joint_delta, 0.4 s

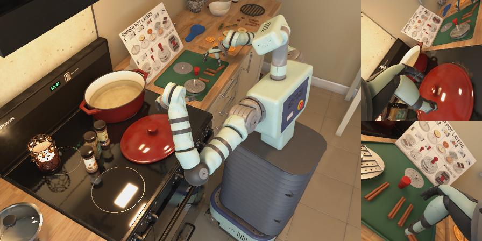R joints 66 58 -40 124 90 -111 96, 498 -150 978, 0 0 -100, 99 16 0, 76, tips 12 -5 104, 20 84 106, 5 84 105. L joints -6 78 63 125 142 -123 54, 324 419 1105, 0 0 -100, -96 28 0, 62, tips 13 -2 104, 20 -77 106, 5 -76 105. Torso joints 203. Base. Camera -320 1067 1996, 46 -53 -71, -75 -66 1

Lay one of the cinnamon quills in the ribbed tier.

R446484487501423537476496t501503500i500498500m500497500 Lt501501501i500500500m500500500 B500500500
